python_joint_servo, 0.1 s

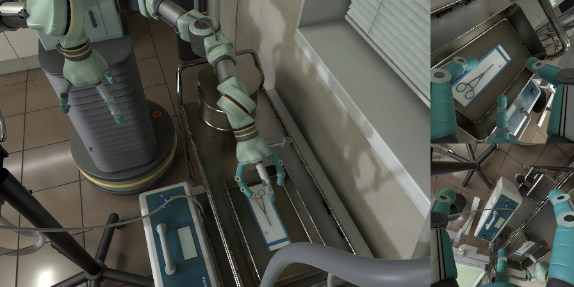R joints 120 -4 -100 51 -102 124 101, 539 44 1018, 0 0 -100, 0 100 0, 142, tips 0 -82 147, 71 41 147, -71 41 147. L joints 94 29 -98 36 -117 57 -6, 818 403 856, 67 16 -72, 74 -15 66, 82, tips 0 48 146, 42 -25 147, -43 -26 147. Torso joints 190. Camera 1171 157 1612, -57 17 -80, 29 96 0
right.servo_j([2.101, -0.065, -1.750, 0.889, -1.786, 2.168, 1.768])
right.gripper.move(0.142)
right.move_thumb(0.000, -0.082, 0.147)
right.move_index(0.071, 0.041, 0.147)
right.move_middle(-0.071, 0.041, 0.147)
left.servo_j([1.635, 0.505, -1.705, 0.626, -2.037, 0.986, -0.113])
left.gripper.move(0.082)
left.move_thumb(0.000, 0.048, 0.146)
left.move_index(0.042, -0.025, 0.147)
left.move_middle(-0.043, -0.026, 0.147)
torso.move(0.190)

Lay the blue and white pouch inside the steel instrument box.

right.servo_j([2.101, -0.066, -1.751, 0.888, -1.786, 2.168, 1.767])
left.servo_j([1.728, 0.577, -1.746, 0.802, -2.088, 1.077, -0.042])
left.gripper.move(0.081)
left.move_middle(-0.042, -0.024, 0.147)
